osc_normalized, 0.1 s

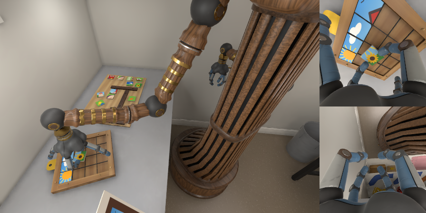R 265 -241 23, 0 0 -100, 1 100 0, 50, tips 0 -35 178, 35 0 179, 0 35 179, -35 0 179. L 166 855 60, 1 -1 -100, 87 -50 1, 45, tips 0 33 163, 137 0 165, 0 -31 164, -136 0 165. Base. Camera -362 755 785, 59 -41 -70, -56 -83 2

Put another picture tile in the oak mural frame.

[-0.002, 0.000, 0.001, 0.000, 0.000, 0.000, 0.50, 0.000, 0.000, 0.000, 0.000, 0.000, 0.000, 0.000, 0.000, 0.000, 0.000, 0.000, 0.000, -0.103, 0.057, -0.031, 0.000, -0.003, 0.105, 0.58, 0.000, 0.000, 0.000, 0.000, 0.000, 0.000, 0.000, 0.000, 0.000, 0.000, 0.000, 0.000, 0.000, 0.000, 0.000]
